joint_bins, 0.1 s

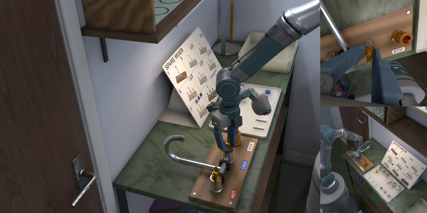R joints -43 17 121 -4 45 -131, 352 283 93, -1 -8 -100, -5 -100 8, 24. Torso joints 142. Base. Camera -363 1015 924, 70 -45 -55, -58 -81 -8

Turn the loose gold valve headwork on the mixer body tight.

128 128 128 131 129 167 0 128 128 128 128
